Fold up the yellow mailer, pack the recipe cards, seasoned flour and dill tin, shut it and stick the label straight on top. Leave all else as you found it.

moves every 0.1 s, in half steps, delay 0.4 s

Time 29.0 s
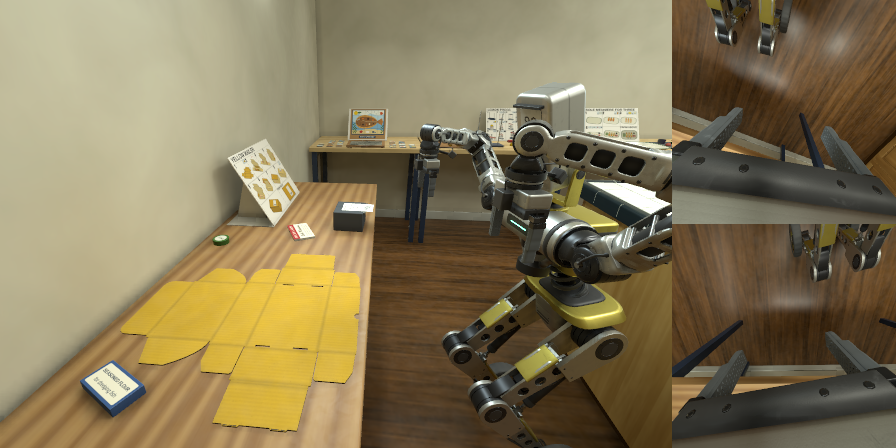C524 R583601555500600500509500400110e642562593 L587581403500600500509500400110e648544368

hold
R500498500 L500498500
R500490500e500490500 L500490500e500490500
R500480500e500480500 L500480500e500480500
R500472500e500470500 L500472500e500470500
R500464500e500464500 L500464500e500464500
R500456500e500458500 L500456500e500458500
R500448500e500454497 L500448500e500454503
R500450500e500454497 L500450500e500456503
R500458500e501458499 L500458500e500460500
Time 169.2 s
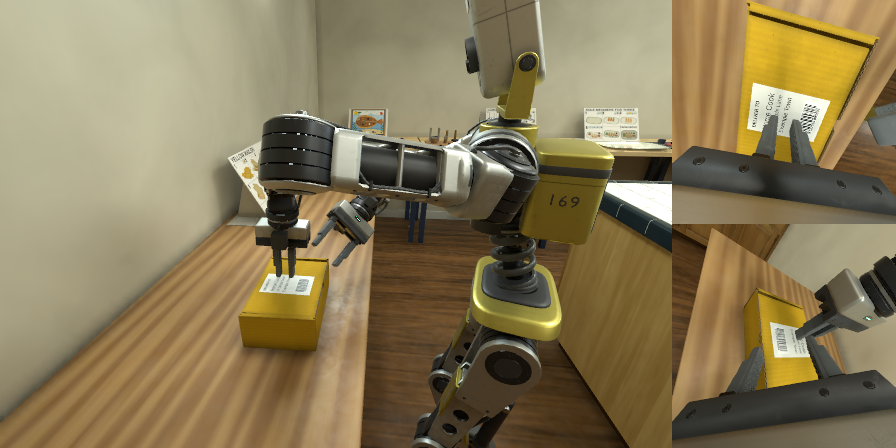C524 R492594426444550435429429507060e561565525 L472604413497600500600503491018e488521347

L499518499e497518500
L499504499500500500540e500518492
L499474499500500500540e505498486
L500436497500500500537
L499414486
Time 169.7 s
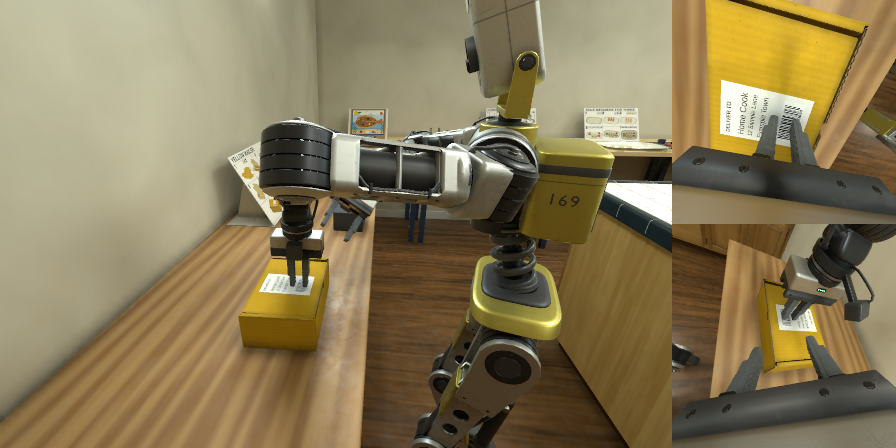C524 R496589439453558433419443507060e566553532 L476610413497600500600503491018e487524348

L496420466
L492442444
L490462425
L491476415
L491482418
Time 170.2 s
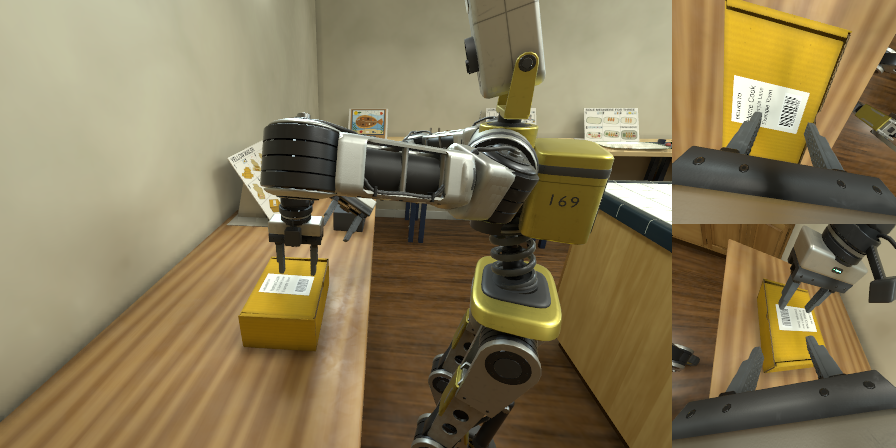C524 R496589439453558433418443507060e566553532 L476598411497600500600503491060e489521343

L493490448
hold
L500500500499500499500
hold
hold
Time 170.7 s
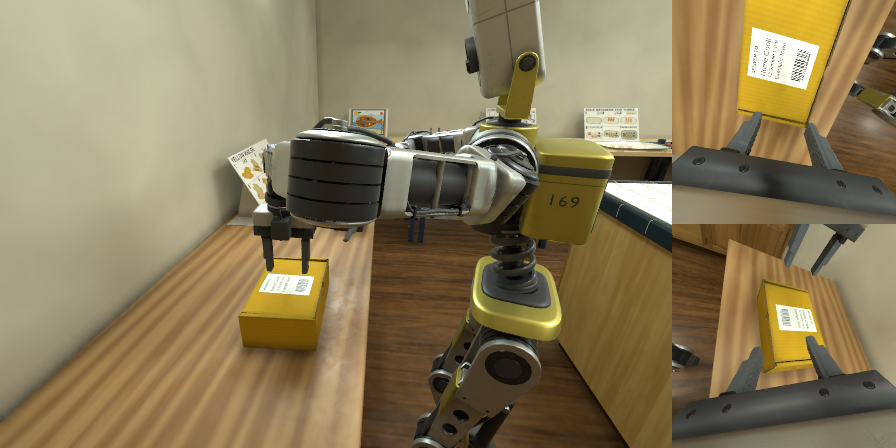C524 R496589439453558433418443507060e566553532 L473588392497600501600503491060e499523325

hold
hold
hold
hold
hold
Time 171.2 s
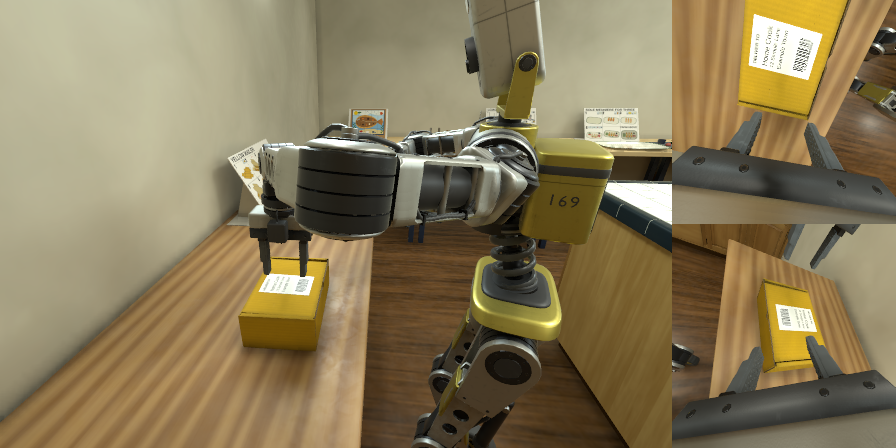C524 R496589439453558433418443507060e566553532 L473587390497600500600503491060e501523323

hold
hold
hold
hold
hold
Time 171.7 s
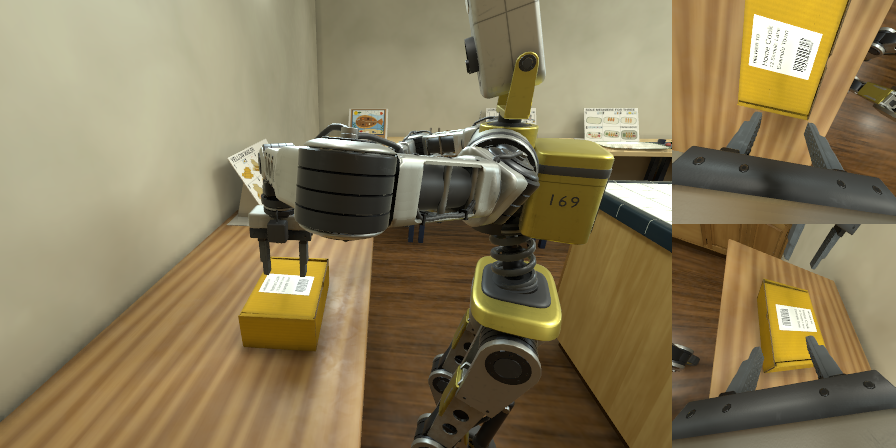C524 R496589439453558433418443507060e566553532 L473587390497600500600503491060e500523323

done
